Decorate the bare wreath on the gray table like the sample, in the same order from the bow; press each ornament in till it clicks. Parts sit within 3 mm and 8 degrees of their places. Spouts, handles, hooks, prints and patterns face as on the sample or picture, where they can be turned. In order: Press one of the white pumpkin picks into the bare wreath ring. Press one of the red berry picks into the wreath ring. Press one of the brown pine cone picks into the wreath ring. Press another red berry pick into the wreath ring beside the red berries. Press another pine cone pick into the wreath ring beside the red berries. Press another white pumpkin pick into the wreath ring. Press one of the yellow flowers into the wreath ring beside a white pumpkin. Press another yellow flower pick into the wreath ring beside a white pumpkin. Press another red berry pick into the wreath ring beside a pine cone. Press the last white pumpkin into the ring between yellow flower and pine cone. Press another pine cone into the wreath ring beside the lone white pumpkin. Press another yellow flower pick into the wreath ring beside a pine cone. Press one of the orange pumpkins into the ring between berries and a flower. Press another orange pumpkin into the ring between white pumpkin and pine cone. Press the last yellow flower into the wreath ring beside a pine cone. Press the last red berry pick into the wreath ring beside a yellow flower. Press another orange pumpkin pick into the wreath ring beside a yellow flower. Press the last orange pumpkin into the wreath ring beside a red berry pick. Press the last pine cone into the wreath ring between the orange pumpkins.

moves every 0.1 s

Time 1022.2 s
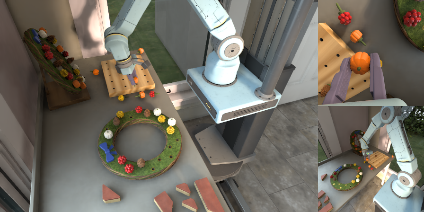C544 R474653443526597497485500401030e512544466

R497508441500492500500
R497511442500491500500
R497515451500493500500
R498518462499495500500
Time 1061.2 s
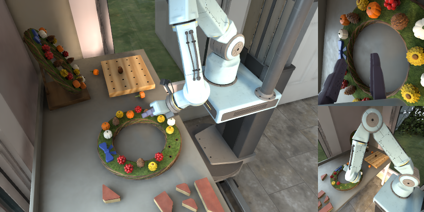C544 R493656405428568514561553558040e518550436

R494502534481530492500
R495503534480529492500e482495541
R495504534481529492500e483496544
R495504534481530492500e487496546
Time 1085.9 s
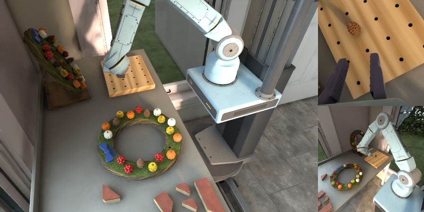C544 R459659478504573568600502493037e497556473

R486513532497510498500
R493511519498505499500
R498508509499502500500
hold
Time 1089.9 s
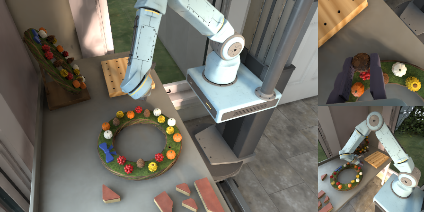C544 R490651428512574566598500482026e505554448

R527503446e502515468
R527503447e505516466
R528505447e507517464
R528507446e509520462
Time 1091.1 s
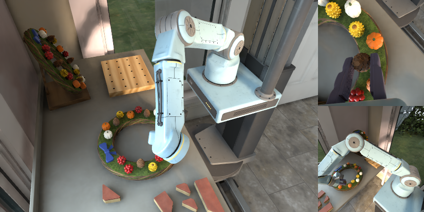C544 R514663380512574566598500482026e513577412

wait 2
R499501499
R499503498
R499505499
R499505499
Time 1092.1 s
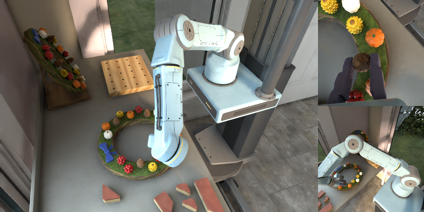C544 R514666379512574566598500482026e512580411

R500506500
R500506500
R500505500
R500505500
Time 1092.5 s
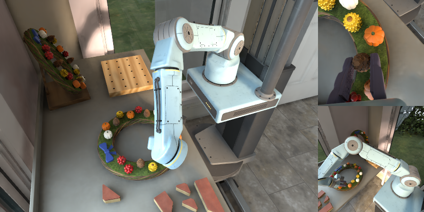C544 R514669379512574566598500482026e512581410

R500505500
R500506500
R500506500
R500506500
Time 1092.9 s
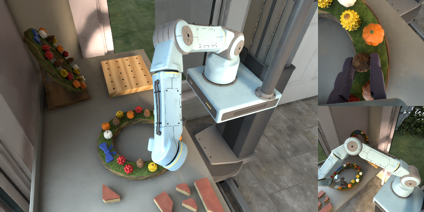C544 R514671380512574566598500481026e512583410

R500508500
R500510500
R500500499
R500500500
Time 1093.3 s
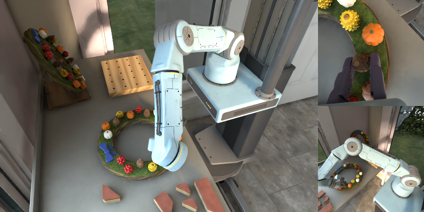C544 R514671379512574567598501481026e512583409

hold
hold
hold
hold
R500501500500500499510
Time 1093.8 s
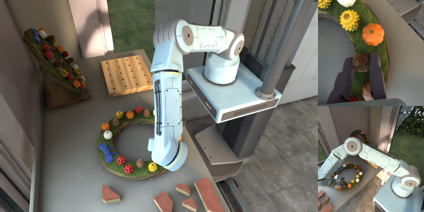C544 R514671379512574566598501482026e512582409

R500501500499500499507
hold
R499500500500500500500
R500500500
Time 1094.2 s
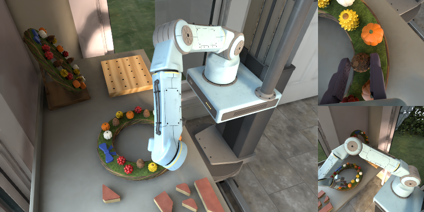C544 R514671379512574566598500481033e512583410

R501499500
R502498500
R502495500
R502489501
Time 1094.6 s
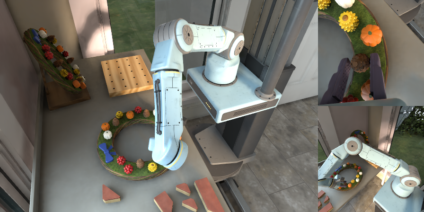C544 R514670379512574566598500481033e512582410

R504478506
R508467513
R516461525
R523459536500500500539e507455532
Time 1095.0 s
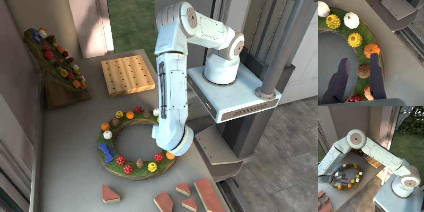C544 R518657385512574566598500481033e515569416

R527461541e509455535
R527463542e514457535
R525468537e516463532
R520473531e516471527
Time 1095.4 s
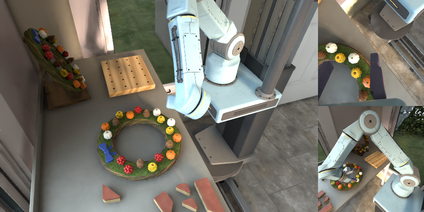C544 R530641402512574566598500482071e520551431

R513483520
R507490511
R502496503
hold
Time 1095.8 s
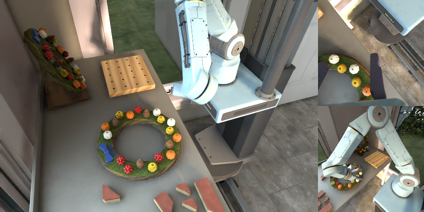C544 R534636408512574566598500481072e524545437

hold
R500500500
hold
hold
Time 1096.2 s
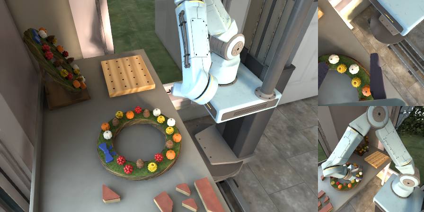C544 R534636408513574566598500481072e524545437

hold
hold
hold
hold
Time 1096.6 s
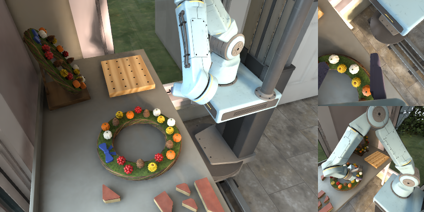C544 R534636408513574566598500481072e524545437

done
